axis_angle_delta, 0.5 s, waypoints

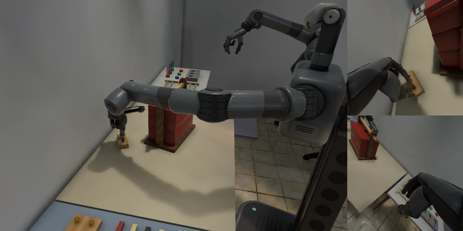R 481 -420 305, -1 0 -100, 88 48 -1, 30, tips 16 23 123, 26 70 124, 6 70 124, -13 40 66. L 716 333 70, 0 -1 -100, -71 71 -1, 14, tips 16 -25 123, 25 -68 125, 6 -44 74, -13 -41 67. Base. Camera 114 1053 636, 40 -79 -46, -89 -46 4

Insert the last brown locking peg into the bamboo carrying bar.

right position: 0.0 0.0 0.0; gripper: 3.0; thumb: 0.0 0.0 0.0; index: 0.0 0.0 0.0; ring: 0.0 0.1 0.0
left position: 0.0 0.1 -2.5; rotation: 0.08 0.08 0.99 0.5; gripper: 0.6; thumb: 0.0 -0.5 0.0; index: -0.1 0.6 0.0; middle: 0.0 0.0 0.0; ring: 0.0 0.0 0.0
base: 0.0 0.0 0.0
